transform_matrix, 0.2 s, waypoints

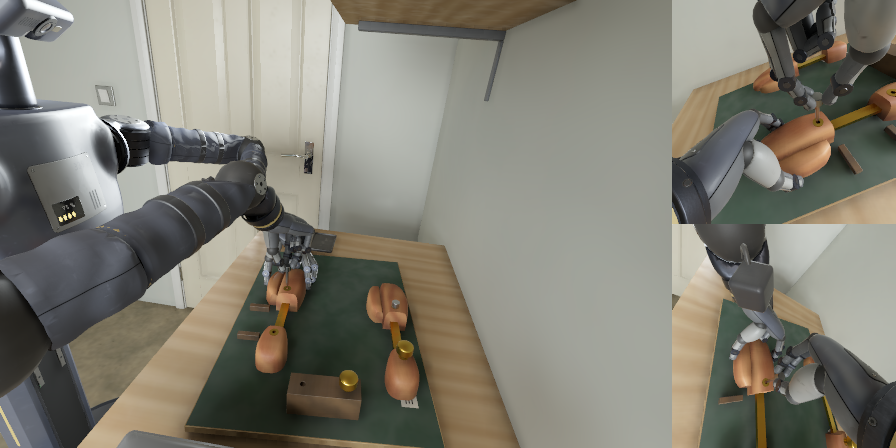R 504 30 118, 6 3 -100, 47 88 5, 6, tips 15 35 124, 23 54 125, 7 58 125, -10 43 56, -22 42 51. L 493 93 32, 2 -34 -94, -100 -5 0, 77, tips 15 -3 125, 23 -96 126, 6 -95 125, -10 -43 56, -22 -42 51. Base. Camera 616 -517 461, -3 91 -41, 99 7 8
right matrix: -0.880 0.470 0.062 0.504 0.472 0.881 0.025 0.030 -0.042 0.052 -0.998 0.118; gripper: 0.006; thumb: 0.015 0.035 0.124; index: 0.023 0.054 0.125; middle: 0.007 0.058 0.125; ring: -0.010 0.043 0.056; little: -0.022 0.042 0.051
left matrix: 0.043 -0.999 0.019 0.493 -0.939 -0.047 -0.340 0.093 0.341 -0.003 -0.940 0.032; gripper: 0.077; thumb: 0.015 -0.003 0.125; index: 0.023 -0.096 0.126; middle: 0.006 -0.095 0.125; ring: -0.010 -0.043 0.056; little: -0.022 -0.042 0.051
base: 0.000 0.000 0.000

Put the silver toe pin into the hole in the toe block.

right matrix: -0.880 0.471 0.067 0.502 0.473 0.880 0.029 0.030 -0.046 0.058 -0.997 0.108; gripper: 0.000; thumb: 0.016 0.043 0.122; index: 0.022 0.051 0.124; middle: 0.006 0.052 0.122; little: -0.021 0.041 0.050
left matrix: 0.036 -0.999 0.014 0.493 -0.939 -0.039 -0.342 0.093 0.342 -0.001 -0.940 0.032; gripper: 0.062; thumb: 0.016 -0.019 0.125; index: 0.023 -0.089 0.127; middle: 0.006 -0.084 0.125; little: -0.021 -0.042 0.051
